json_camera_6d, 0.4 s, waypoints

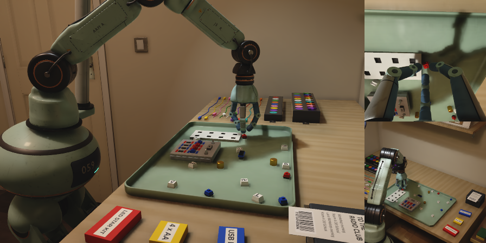R 209 21 1049, 3 96 26, 69 17 -71, 19, tips 0 -17 146, 16 9 147, -15 9 146. Base. Camera 352, -4 -96 -27
{"arm": {"position": [0.209, 0.021, 1.049], "rotation": [0.727, -0.206, 0.655, 0.686, 0.170, -0.707], "gripper": 0.019, "thumb": [0.000, -0.017, 0.146], "index": [0.016, 0.009, 0.147], "middle": [-0.015, 0.009, 0.146]}, "base": [0.000, 0.000, 0.000]}

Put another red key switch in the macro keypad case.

{"arm": {"position": [0.211, 0.023, 1.047], "rotation": [0.726, -0.210, 0.654, 0.686, 0.170, -0.707], "gripper": 0.005, "thumb": [0.000, -0.009, 0.147], "index": [0.009, 0.005, 0.147], "middle": [-0.009, 0.005, 0.147]}, "base": [0.000, 0.000, 0.000]}
